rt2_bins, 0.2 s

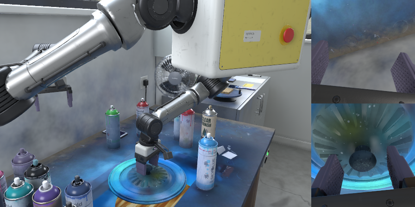R 253 143 53, 5 2 -100, -48 88 -1, 65. L 394 435 299, 0 0 -100, 0 100 0, 94. Base. Camera -509 492 579, 85 -43 -31, -45 -90 1

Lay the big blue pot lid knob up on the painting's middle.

0 128 127 157 128 128 128 77 128 128 128 128 128 128 0 128 128 128
